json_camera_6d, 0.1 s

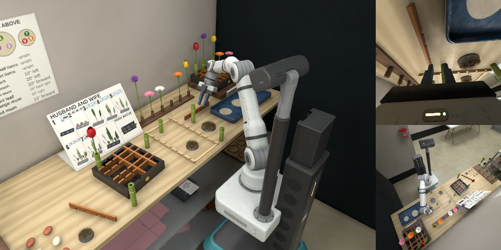R 83 -126 1809, -32 92 22, 74 39 -56, 25. Base. Camera 1034, -2 -81 -58
{"arm": {"position": [0.083, -0.126, 1.809], "rotation": [0.597, 0.017, 0.802, 0.736, 0.386, -0.556], "gripper": 0.025}, "base": [0.000, 0.000, 0.000]}

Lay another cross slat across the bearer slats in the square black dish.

{"arm": {"position": [0.066, -0.125, 1.826], "rotation": [0.596, 0.017, 0.803, 0.737, 0.386, -0.556], "gripper": 0.025}, "base": [0.000, 0.000, 0.000]}
